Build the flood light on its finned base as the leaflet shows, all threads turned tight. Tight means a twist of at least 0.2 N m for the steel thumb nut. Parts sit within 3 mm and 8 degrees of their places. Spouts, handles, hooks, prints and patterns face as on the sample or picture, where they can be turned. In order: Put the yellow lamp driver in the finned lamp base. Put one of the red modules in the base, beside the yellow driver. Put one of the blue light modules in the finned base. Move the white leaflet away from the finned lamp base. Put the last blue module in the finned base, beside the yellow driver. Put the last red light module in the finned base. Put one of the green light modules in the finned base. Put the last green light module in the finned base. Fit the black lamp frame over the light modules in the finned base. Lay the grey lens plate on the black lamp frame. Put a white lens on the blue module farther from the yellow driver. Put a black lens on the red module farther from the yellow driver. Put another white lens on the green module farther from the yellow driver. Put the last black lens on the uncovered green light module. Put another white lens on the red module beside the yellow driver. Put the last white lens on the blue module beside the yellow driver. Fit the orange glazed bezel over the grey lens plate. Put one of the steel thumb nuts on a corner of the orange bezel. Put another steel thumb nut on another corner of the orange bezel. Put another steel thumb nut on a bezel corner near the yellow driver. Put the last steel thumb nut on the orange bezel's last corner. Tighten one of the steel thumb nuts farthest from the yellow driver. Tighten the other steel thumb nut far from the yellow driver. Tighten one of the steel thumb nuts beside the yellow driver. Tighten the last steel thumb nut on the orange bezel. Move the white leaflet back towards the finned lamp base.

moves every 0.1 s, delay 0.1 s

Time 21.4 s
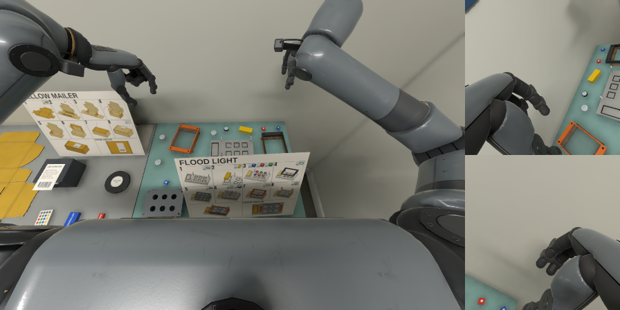C562 R542582365501600506509494599047t517513624i526577625m506577625r487540567e608566285 L436576335500600501442501419026t517484623i526427625m506456575r487460567e372557249 E500562

R472537509503504499500t500506499i500495499m500496499r500501499 L491549472499516501500t500499500i500505499
R473536509503504500500t500500499i500498500m500498500 L491548473499515501500t501489498i499517496m500500497r500500497
R475538509503504500500t500504500i500497500m500497500 L492548473499513500500t500498500i500500501m500501500r500501500
R476539509503503500500t501514498i499493499m500493499r500500498 L493549475499512500500t500492499i499505499m500500499r500500499
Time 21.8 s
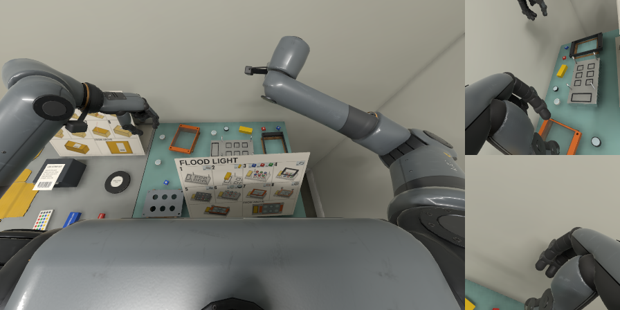C562 R530598370503599510515490598040t517518623i526574625m506574624r487541566e599574291 L432597323500600500424500434013t518476623i525437623m506456573r487460565e375571234 E500562

R479541508503503500500t500501500i500501500m500500501r500500501 L493550478500510500500t499503501i501491502m500500502r500500502
R482543506503504500500i500502500m500502500e483515502 L494551481500508500500
R486544504503504500500 L495552485500507500500m500500501r500500501
R490544504503503500500 L496554489500506501500
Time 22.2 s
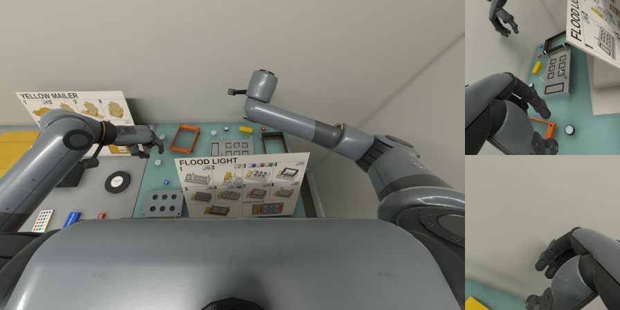C562 R521617373504599514520486597037t517521623i526574624m506574625r487541567e591582293 L429620314501600500416501446017t517477624i526430625m506456575r487460567e379578220 E500562

R494540502502503500500 L498547493500504501500
R498530501502502500500 L499534497500502500500
R500516500 L500519499
R500506499 L500507499
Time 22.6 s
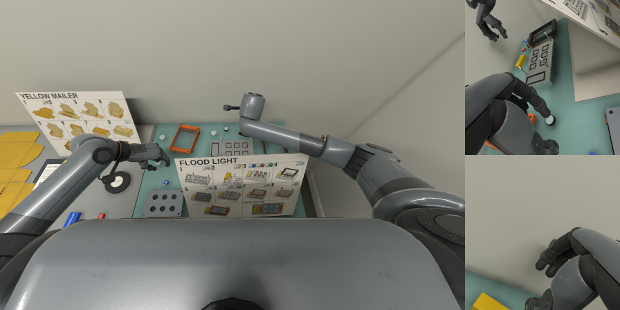C562 R519632375505598517524482596039t517519623i526574624m506575624r487541567e586589291 L428638311500600500413500450018t517478624i526429625m506456575r487460567e382581217 E500562

hold
hold
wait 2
L501498500
hold
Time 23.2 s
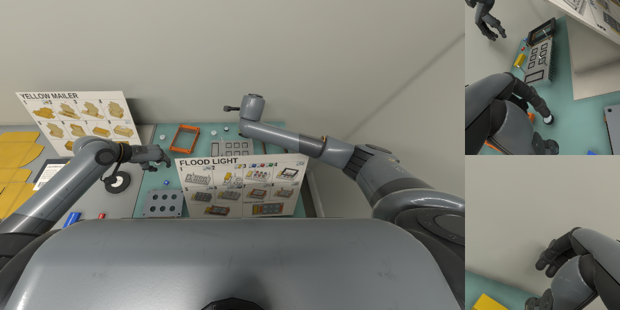C562 R519632375505598517524482595039t517519623i526574624m506575624r487541567e586589291 L428639311500600500413500450018t517478624i526429625m506456575r487460567e382581217 E500562

L501498500
R501503498
hold
hold
Re502496503
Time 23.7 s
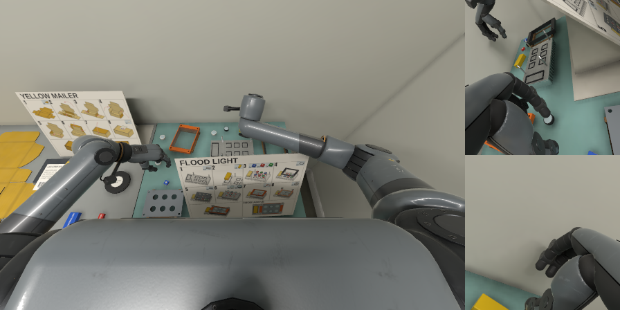C562 R519632375505598517524482595039t517519623i526574624m506575624r487541567e586589290 L428639311500600500413500450018t517478624i526429625m506456575r487460567e382581217 E500562

R500502498e506483511
Re509470517
Re508464519
Re505463519
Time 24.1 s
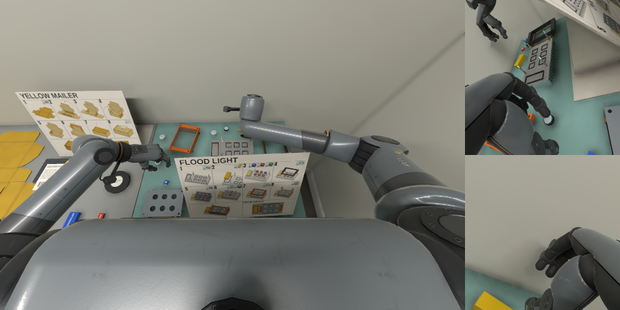C562 R518632374505598517524482596039t517519623i526575624m506575624r487541567e588582295 L428638311500600500413500450018t517478624i526429625m506456575r487460567e382581217 E500562

R499499500e502462518
Re499461517
Re496464515
R500500500500500500500e493465514
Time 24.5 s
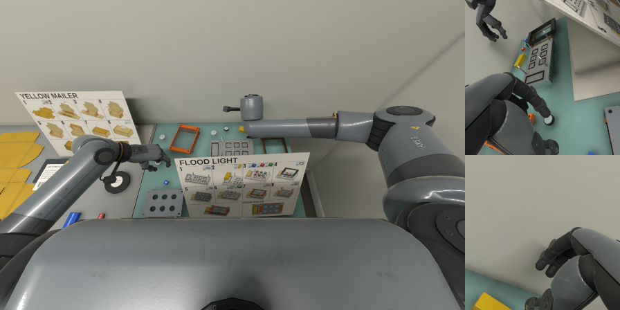C562 R518633374505598517524483596039t517519623i526575624m506575624r487541567e589566302 L428638311500600500413500450018t517478624i526429625m506456575r487460567e382581217 E500562

Re491463513
Re488464512
R500499500500500500500e490475508
Re496490503
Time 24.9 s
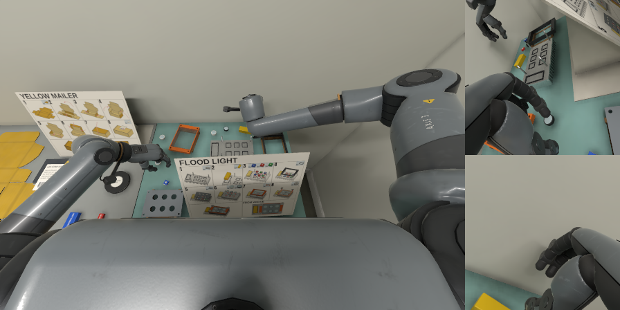C562 R519633374505598517524483595039t517519623i526575624m506575624r487541567e585550308 L428638311500600500413500450018t517478624i526429625m506456575r487460567e382581217 E500562

hold
hold
hold
R497510502
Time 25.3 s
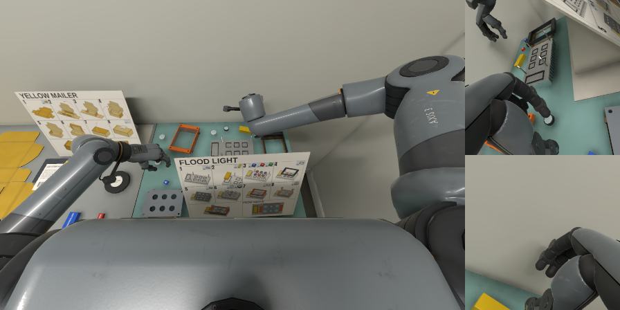C562 R519632374505598517524483595039t517519623i526575624m506575624r487541567e584547309 L428638311500600500413500450018t517478624i526429625m506456575r487460567e382581217 E500562

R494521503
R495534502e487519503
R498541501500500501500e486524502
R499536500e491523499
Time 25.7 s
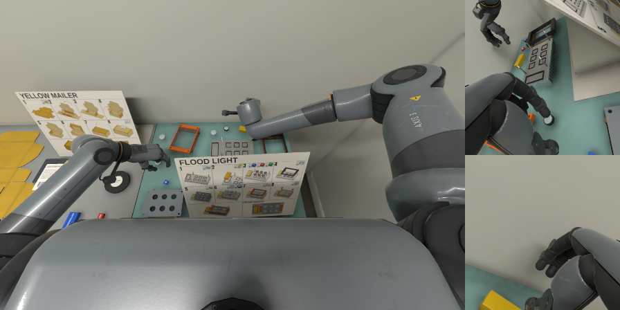C562 R517641375505599517524483595039t517519623i526575624m506575624r487541567e580553310 L428638311500600500413500450018t517478624i526429625m506456575r487460567e382581217 E500562

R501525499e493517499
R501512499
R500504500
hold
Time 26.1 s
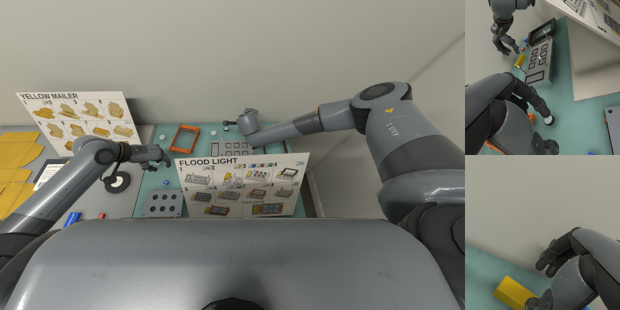C562 R517653375504599516524483596039t517519623i526575624m506575624r487541567e577560309 L428639311500600500413500450018t517478624i526429625m506456575r487460567e382581217 E500562

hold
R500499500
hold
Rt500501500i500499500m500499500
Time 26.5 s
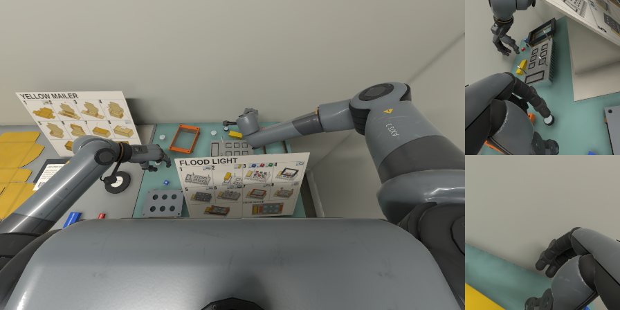C562 R517653375504599517524483596039t517519623i526575624m506575624r487541567e577560309 L428639311500600500413500450018t517478624i526429625m506456575r487460567e382581217 E500562

R490500498492501502500t500503500r500500499
R477500495482502504500t500501500r500499500
R471499493478501505500t500503500i500499500m500499500 L500500500
R472499492479501505500t500499500e480493507
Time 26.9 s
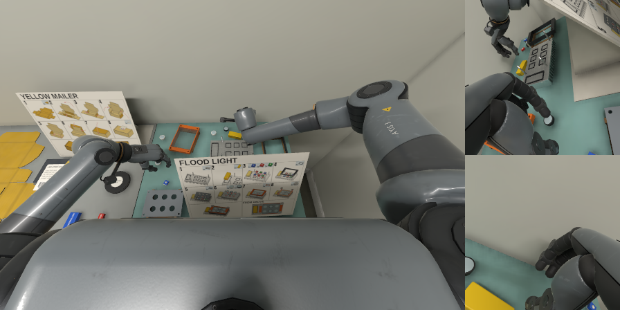C562 R512653374501600504526496596037t517521623i526574624m506574624r487541566e574560311 L428638311500600500413500450018t517478624i526429625m506456575r487460567e382581217 E500562

R482499495487501504500
R494499498495500502500
R501500499499500500500
hold
